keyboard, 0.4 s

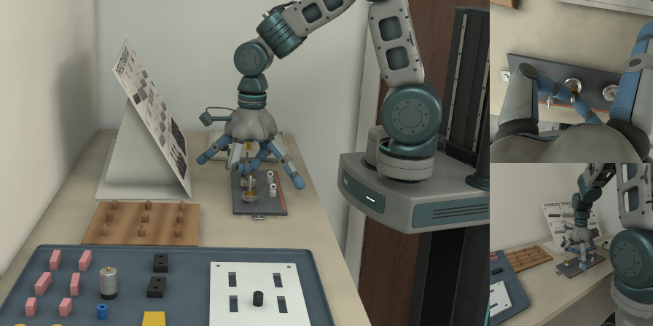R 27 469 1300, 0 100 0, 53 0 85, 9, tips 0 -12 127, 125 0 137, 0 15 129, -122 0 139. Base. Camera 504, 1 32 95, 100 -4 0

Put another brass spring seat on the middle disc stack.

> d1 f10 x9
